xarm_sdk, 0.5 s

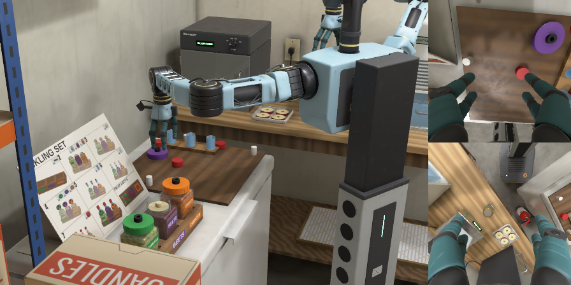R 348 -218 358, 0 0 -100, 0 100 0, 112, tips 19 -66 131, 19 66 131, -19 66 131, -19 -66 131. L 388 484 138, -2 -1 -100, 63 -78 0, 80, tips 19 48 131, 19 -48 131, -19 -49 131, -19 49 131. Base. Camera -1202 1355 905, 76 -51 -40, -56 -83 0
right.set_servo_cartesian([347.8, -218.3, 358.3, 180.0, 0.0, 180.0])
right.set_gripper_position(850)
right.move_thumb(18.6, -65.9, 131.2)
right.move_index(18.6, 65.7, 131.2)
right.move_middle(-18.6, 65.7, 131.2)
right.move_ring(-18.6, -65.7, 131.2)
left.set_servo_cartesian([387.9, 484.0, 137.8, -179.7, 1.0, 39.0])
left.set_gripper_position(611)
left.move_thumb(18.6, 48.4, 131.2)
left.move_index(18.6, -48.1, 131.0)
left.move_middle(-18.6, -48.5, 131.2)
left.move_ring(-18.6, 48.6, 131.1)
base.move(0.0, 0.0, 0.0)

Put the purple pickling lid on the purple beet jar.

right.set_servo_cartesian([347.9, -218.3, 358.2, 180.0, -0.1, 180.0])
left.set_servo_cartesian([502.7, 444.4, 85.9, -179.9, -0.1, 99.3])
left.move_thumb(18.6, 48.3, 131.2)
left.move_index(18.6, -48.2, 131.0)
left.move_middle(-18.6, -48.2, 131.2)
left.move_ring(-18.6, 48.4, 131.1)
base.move(0.0, 0.1, 0.0)
